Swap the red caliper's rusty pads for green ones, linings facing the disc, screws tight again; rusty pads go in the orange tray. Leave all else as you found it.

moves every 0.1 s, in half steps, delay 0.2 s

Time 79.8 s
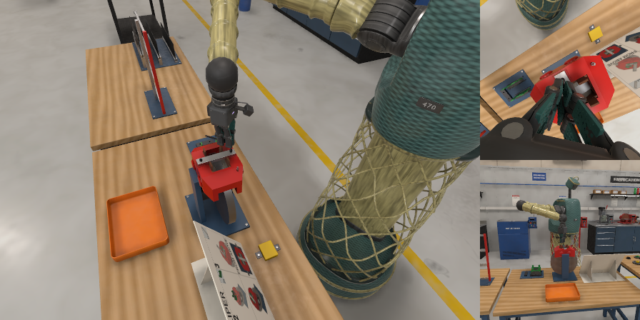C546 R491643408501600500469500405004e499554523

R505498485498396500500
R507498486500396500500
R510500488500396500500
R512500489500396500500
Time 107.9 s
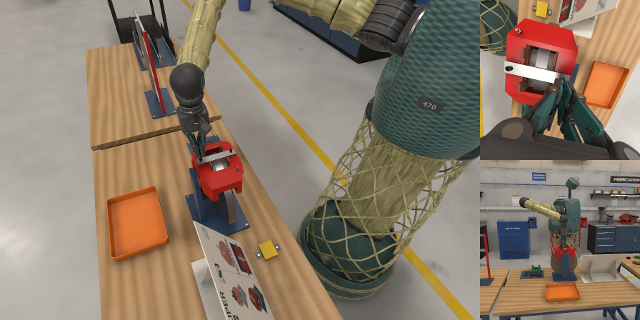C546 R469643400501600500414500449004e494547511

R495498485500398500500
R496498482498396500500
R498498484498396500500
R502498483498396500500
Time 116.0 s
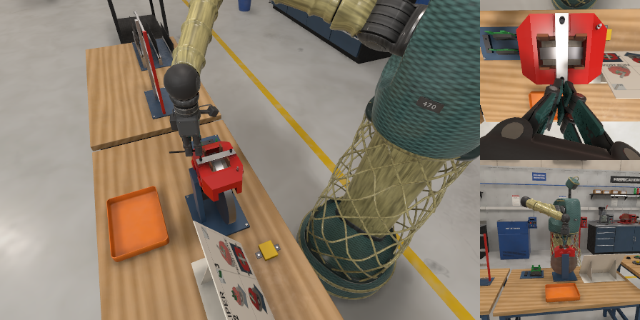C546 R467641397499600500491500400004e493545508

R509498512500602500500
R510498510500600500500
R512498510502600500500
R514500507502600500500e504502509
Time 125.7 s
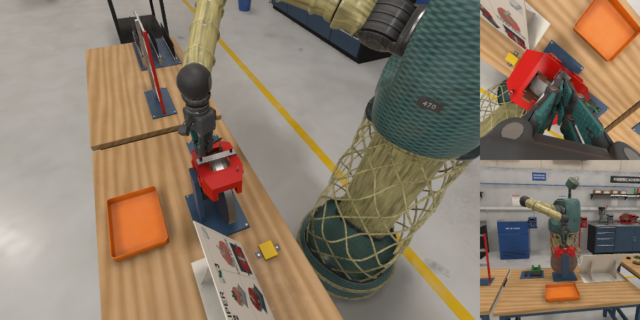C546 R474643400501600500418501557004e495545511

R486498501498402500500
R487498499498402502500
R487498495498402502500
R488498492500400500500
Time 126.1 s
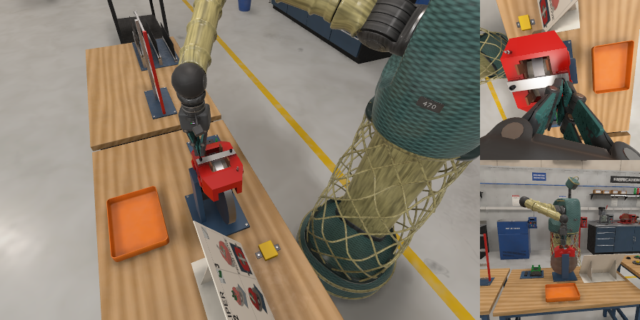C546 R471643401501600500401501486004e495545511

R488498490500398500500e496502491
R491498488498398500500e496506493
R493498485498396500500
R495498485498396500500
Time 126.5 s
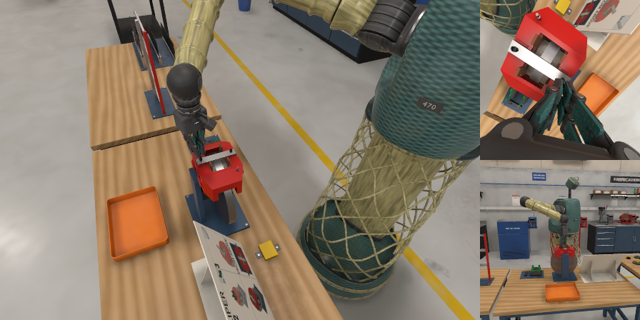C546 R468643399501600501430501429004e494545509

R498498484498396500500
R500498484498396500500
R504498483498396500500
R507500484498396498500
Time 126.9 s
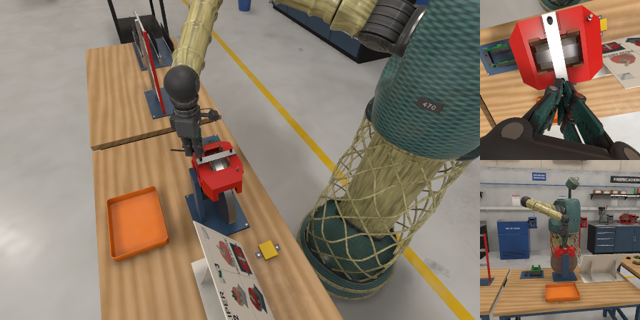C546 R467643396500600501509501400004e493545506

R509498486498396498500
R511498487498398500500
R514498489498396500500
R510496492500420500500
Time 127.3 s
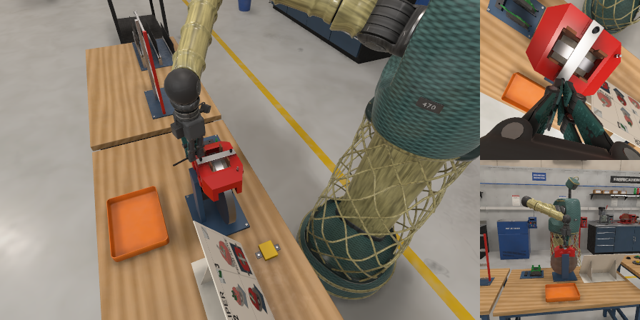C546 R469643393500600500576500435004e492545504

R505490497500460498500
R500486500500512498500
R493488504500562500500e502504508
R491494506500590502500
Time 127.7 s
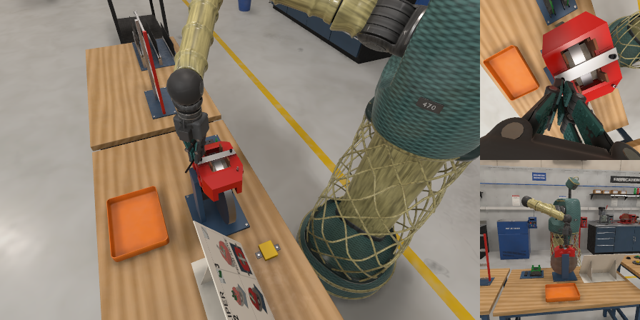C546 R470641392501600500592499461004e492545504

R492498510500598502500
R492500512500600502500
R495500513500600500500
R499498515500600500500
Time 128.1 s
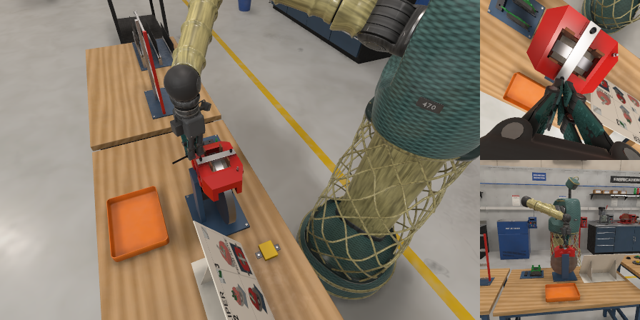C546 R468640394500600500554500416004e492545505

R501498514502602500500
R503498514502600500500
R505498513500600500500
R509498512500600502500e506506519
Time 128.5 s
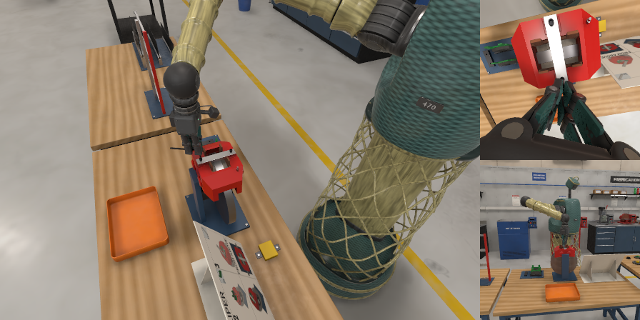C546 R467640397500600500482500402004e493545507

R511498512502602502500e503508514
R512500510502602500500e502506510
R513500505500600500500e504498509
R517500502500600500500e503498505
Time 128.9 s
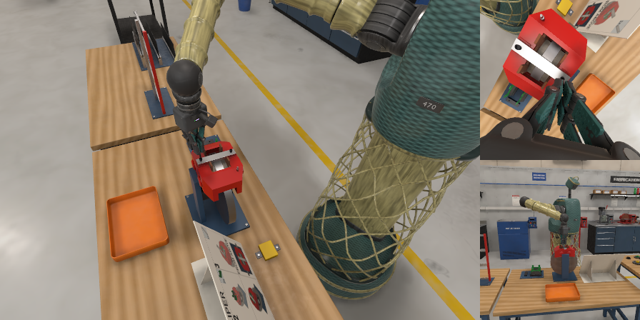C546 R469640400500600500420500439004e494546511

R516498500500600500500
R516498498500600502500
R516498496502602502500
R515498493502602500500
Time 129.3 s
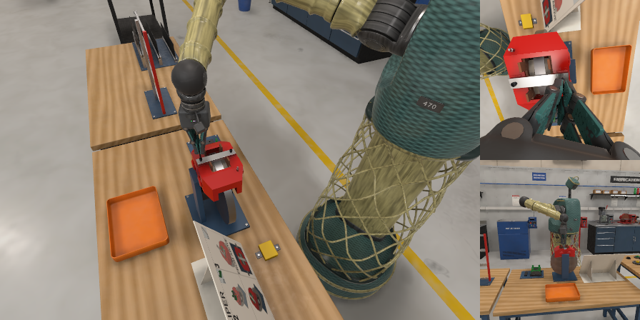C546 R472640400500600500402500518004e495545512

R514498491500600500500
R512500489500600500500
R510500488500602500500
R506500488500588500500e497494486
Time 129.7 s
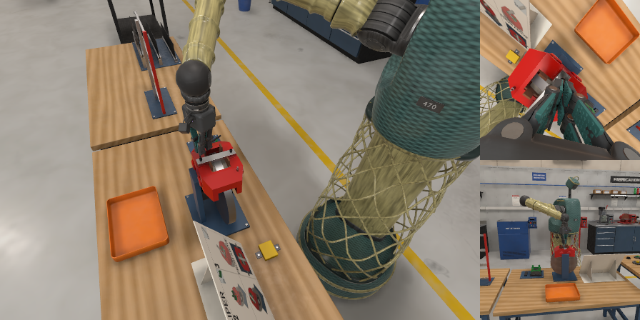C546 R475640399500600500433500574004e495543511

R504500489500564502500e498496490
R503502493500536502500e498498492
R502502498500516500500
R502500500
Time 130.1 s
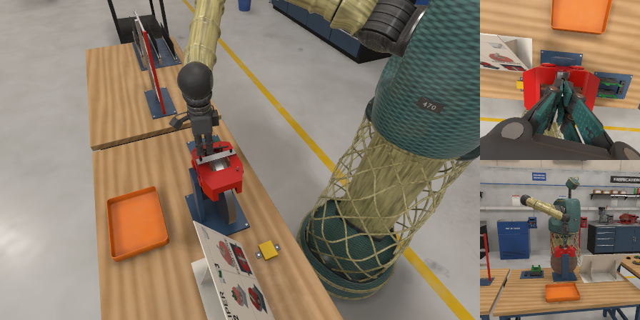C546 R476641397500600500485500599004e494541508

hold
hold
R502502500
R502506500
R502506500
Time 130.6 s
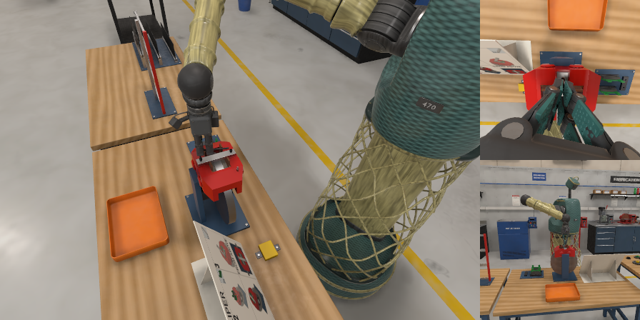C546 R476641397500600500487500599004e494541508

R502506500
hold
hold
hold
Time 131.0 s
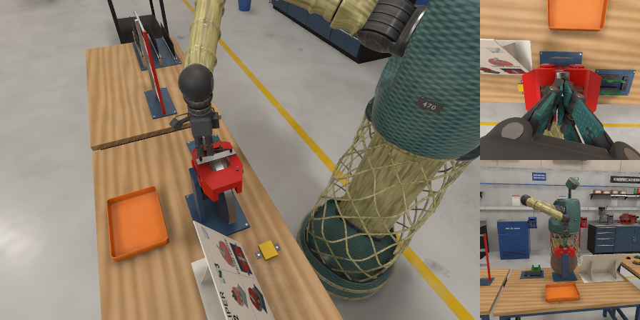C546 R476643397500600500487500599004e494542507

R502500500500500502510
R502500500500500502508
hold
hold
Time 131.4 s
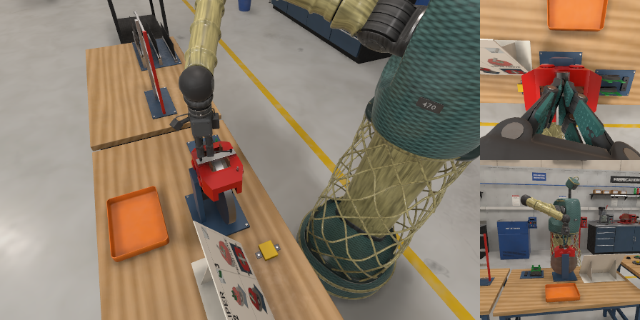C546 R476643397499600500487500599014e494541507

hold
hold
R516500500
R533500503
R551500507500500502500
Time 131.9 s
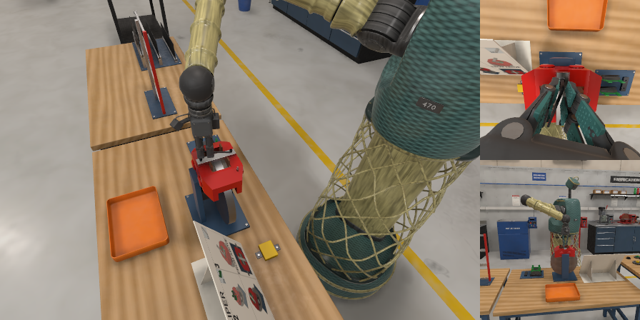C546 R477643397499600500487500599014e494541508

R561500507501500504500
R557500506
R542500505500500502500
R523500501
